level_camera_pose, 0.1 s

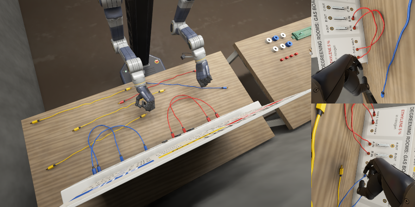R -1 766 205, -30 64 -71, 92 0 -40, 12, tips 17 28 106, 18 66 108, 6 43 74, -10 40 66, -21 39 59. L 380 766 389, 73 64 -22, 29 0 96, 12, tips 17 -28 106, 17 -66 108, 6 -44 74, -10 -40 66, -21 -39 60. Base. Camera 868, 8 95 30, 100 -9 0
R500692301470564429592500460012t500500500i500500500m500500500r500500500l500500500 L595692347573564478529500596012t500500500i500500500m500500500r500500500l500500500 B500500500

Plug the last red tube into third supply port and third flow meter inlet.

R492692306460564434585500448012 L593692355576564490513500599012t500501500l500500499
